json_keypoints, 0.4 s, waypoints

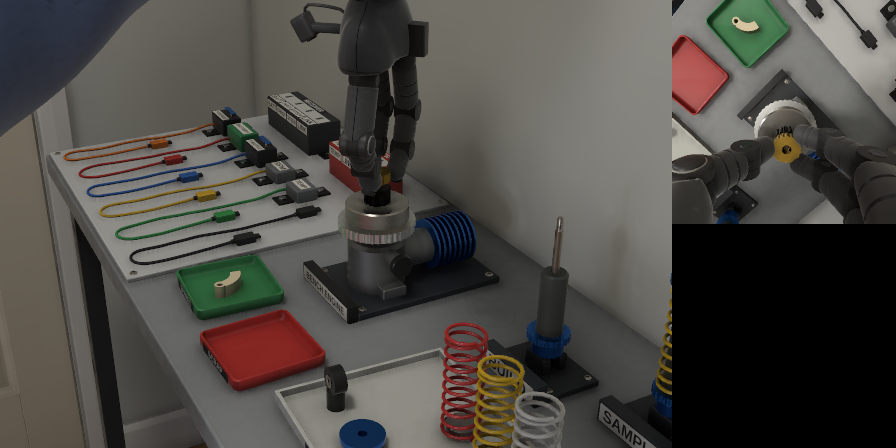R 571 278 144, 1 1 -100, 48 88 1, 15, tips 0 -20 176, 15 18 178, -15 17 178. Camera 421 -615 529, 11 89 -45, 99 -12 -1
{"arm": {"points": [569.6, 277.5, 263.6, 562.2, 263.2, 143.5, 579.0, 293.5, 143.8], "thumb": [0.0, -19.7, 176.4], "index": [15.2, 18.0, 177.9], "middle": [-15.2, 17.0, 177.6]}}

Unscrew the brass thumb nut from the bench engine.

{"arm": {"points": [571.1, 278.8, 264.5, 575.1, 269.4, 144.5, 568.7, 288.6, 144.5], "thumb": [0.0, -8.7, 172.4], "index": [15.2, 8.9, 174.9], "middle": [-15.2, 9.0, 174.6]}}
